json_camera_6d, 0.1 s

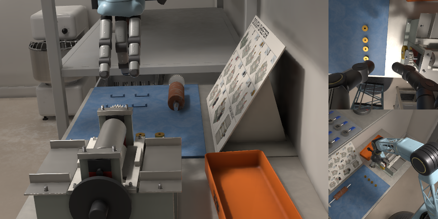R -85 -107 1064, 5 94 35, -3 35 -94, 34, tips 0 -30 176, 30 125 157, 0 28 178, -30 122 159. Camera 503, -4 -94 -35
{"arm": {"position": [-0.085, -0.107, 1.064], "rotation": [0.998, -0.033, -0.050, -0.035, 0.351, -0.936], "gripper": 0.034, "thumb": [0.000, -0.030, 0.176], "index": [0.030, 0.125, 0.157], "middle": [0.000, 0.028, 0.178], "ring": [-0.030, 0.122, 0.159]}}

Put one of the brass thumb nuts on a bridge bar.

{"arm": {"position": [-0.074, -0.096, 1.124], "rotation": [0.998, -0.033, -0.048, -0.033, 0.354, -0.935], "gripper": 0.035, "thumb": [0.000, -0.030, 0.176], "index": [0.030, 0.125, 0.157], "middle": [0.000, 0.028, 0.178], "ring": [-0.030, 0.126, 0.156]}}
